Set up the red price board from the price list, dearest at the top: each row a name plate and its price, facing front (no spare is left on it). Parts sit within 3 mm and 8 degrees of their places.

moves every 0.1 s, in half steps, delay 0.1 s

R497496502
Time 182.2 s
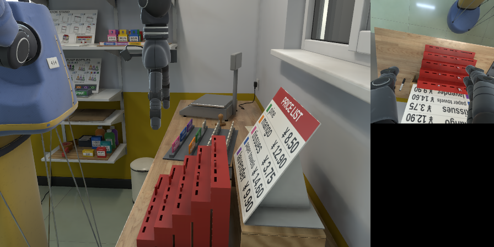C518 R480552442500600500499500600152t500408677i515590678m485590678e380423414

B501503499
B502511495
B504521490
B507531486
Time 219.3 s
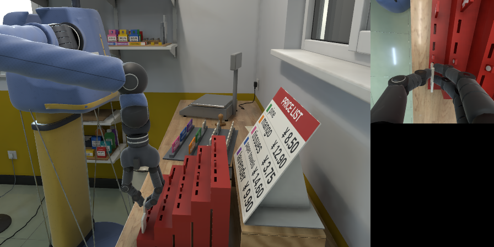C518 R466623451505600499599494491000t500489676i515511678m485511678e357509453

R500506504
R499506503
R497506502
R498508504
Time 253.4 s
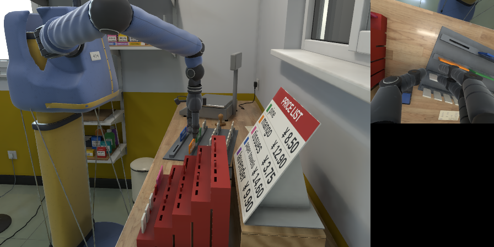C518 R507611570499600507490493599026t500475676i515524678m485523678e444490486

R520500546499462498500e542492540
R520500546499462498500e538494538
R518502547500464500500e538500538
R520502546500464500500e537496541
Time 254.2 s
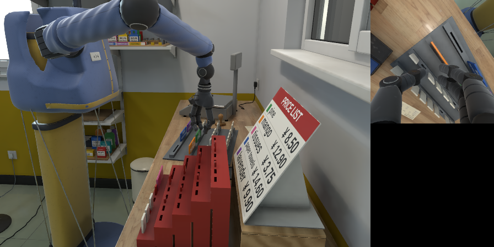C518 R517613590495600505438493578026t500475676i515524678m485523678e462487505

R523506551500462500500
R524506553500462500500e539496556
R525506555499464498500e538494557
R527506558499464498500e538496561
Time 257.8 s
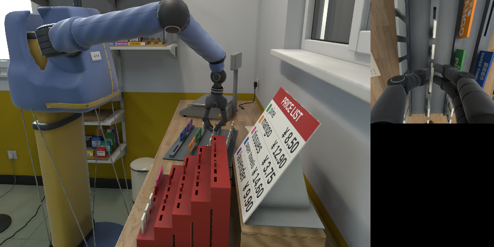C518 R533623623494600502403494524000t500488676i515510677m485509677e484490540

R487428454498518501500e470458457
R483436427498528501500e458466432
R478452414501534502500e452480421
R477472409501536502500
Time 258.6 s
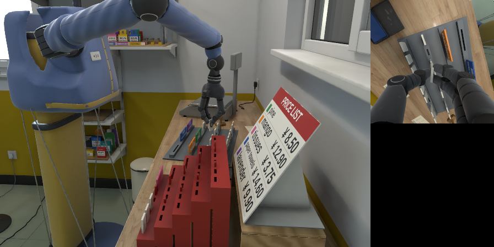C518 R527605593495600504421494561000t500488676i515510677m485509677e466481512

R472496424500538500500
R471496426498536501500
R471494429499536503500
R472494431501538502500
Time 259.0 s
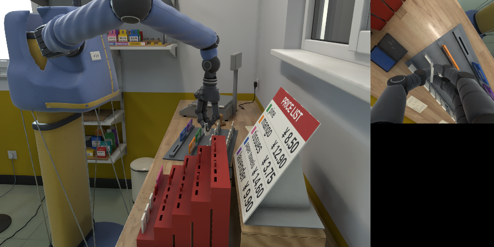C518 R521604576496600505441494581000t500488676i515510677m485509677e454483497

R470492432500538500500e441508446
R469492435498538501500e445504453
R470490436498538501500e442508452
R468490437498538501500e440512452
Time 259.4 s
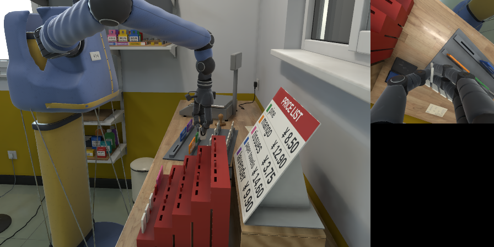C518 R515603560498600507467493594000t500488676i515510677m485509677e441484485

R467490436498536501500e439512454
R468490437500536500500e439510459
R469490439500538500500e438510460
R468490437498538501500e439512462
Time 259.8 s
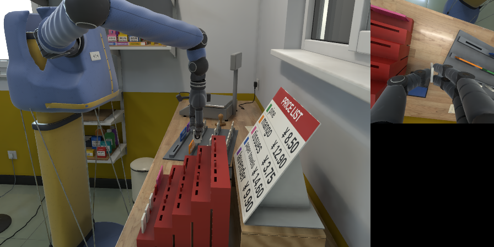C518 R508602546499600507494493600000t500488676i515510677m485509677e428486476

R470490436498538501500e437514463
R471492438500538500500e436514465
R473494437500538500500e438514469
R472492435498538501500e440508472
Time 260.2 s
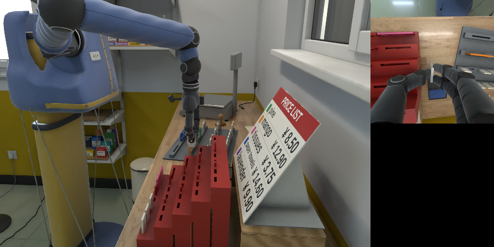C518 R502600532502600507523493597000t500488676i515510677m485509677e414488468

R473494437498536501500e444492479
R473494437498536501500e445490481
R475494436498538501500e444502479
R474496432500538500500e441514479
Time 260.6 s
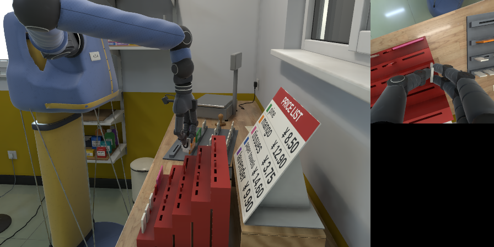C518 R496600517503600506549493587000t500488676i515510677m485509677e401487463

R476498431500538500500e445518481
R476498431498538501500e448518482
R478498430498538501500e452518484
R480498429498538501500e455518487
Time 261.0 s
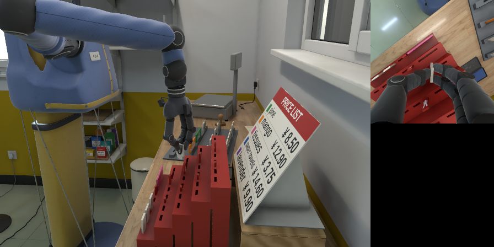C518 R491600501505600506572493569000t500488676i515510677m485509677e389490459

R480500429497538499500e454518488
R479502427497538499500e454520488
R479502424500538500500e460518491
R480504421500536500500e463518492
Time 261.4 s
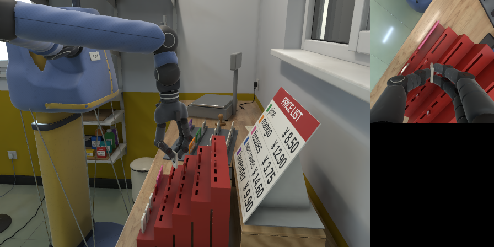C518 R487600485506600504589493546000t500488676i515510677m485509677e379494456

R481506416498536501500e468518493
R482510413498538501500e474516494
R485512410497538499500e476518495
R485512410497538499500e479514496
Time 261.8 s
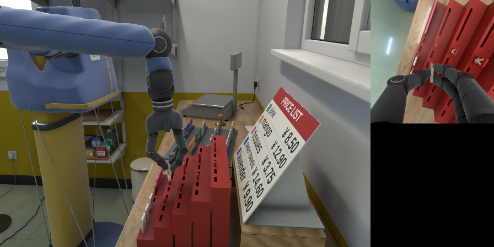C518 R483603466506600503598493519000t500488676i515510677m485509677e372497454

R486514411497534499500e485512497
R488516415497528499500e495512499
R491518429497516499500e502512499
R494518446e502508499
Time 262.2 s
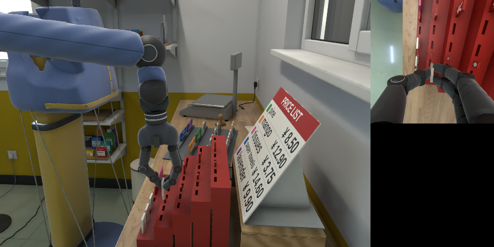C518 R480607446507600501600493494000t500488676i515510677m485509677e368500454

R495518468e509512499
R496516486e509516499
R498512497
R498506501
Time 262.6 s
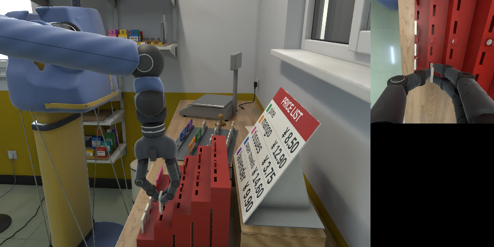C518 R479611437507600500599493492000t500488676i515510677m485509677e368502454

hold
hold
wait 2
R498496504
R497500506
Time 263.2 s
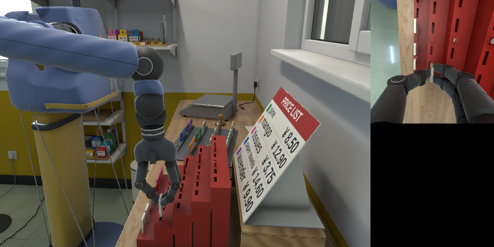C518 R479613437507600499599493492000t500488676i515510677m485509677e368503454

R495504507
R495506507
R496506505
R498506504
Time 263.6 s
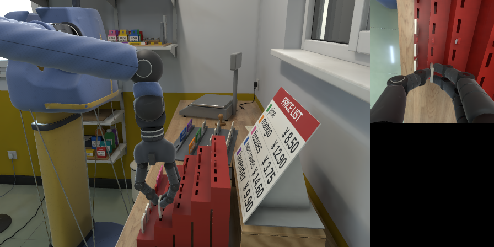C518 R478615438507600499599493492000t500488676i515510677m485509677e368503453

R499508503
R499508503
R499508503
R498506504
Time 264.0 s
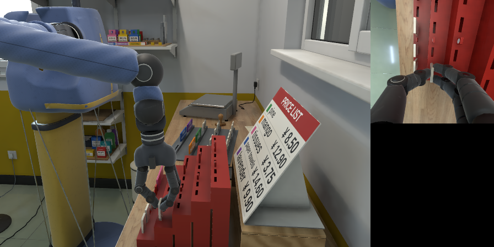C518 R478617438507600499599493492000t500488676i515510677m485509677e368504453

R498504504502502499500
R498504504
R498502504500500500500
R499500503t500524488i500481491m500481491
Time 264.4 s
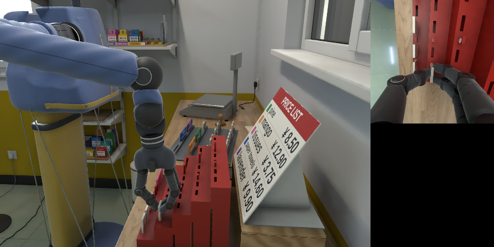C518 R478619438507600500599493491000t500488676i515510677m485509677e368504453

hold
hold
R498498504t500519491i500484493m500484493
R498496504t500508497i500494498m500494498
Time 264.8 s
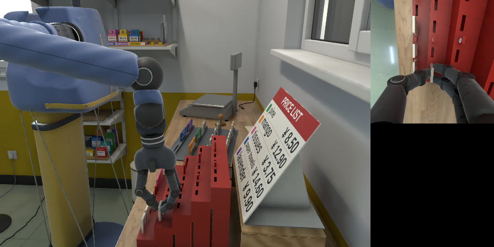C518 R478619438507600500599493492000t500488676i515510677m485509677e368504453

R498494504t500499500i500501500m500501500
R498492504t500498500i500502500m500502500
R498486504t500497500i500503500m500503500
R499478505t500497500i500504500m500504500
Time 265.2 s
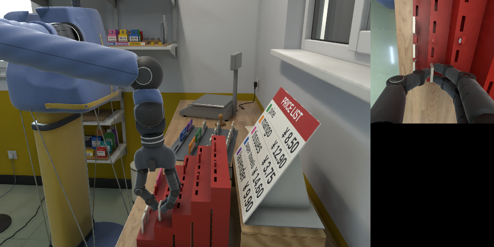C518 R478618438507600500599493492005t500485676i515512678m485512678e368504453

R501464509500496500500t500490500i500510500m500511500
R503454517500492500500t500492500
R507456540500484500500t500494500i500507500e508482502
R510466561500474500500
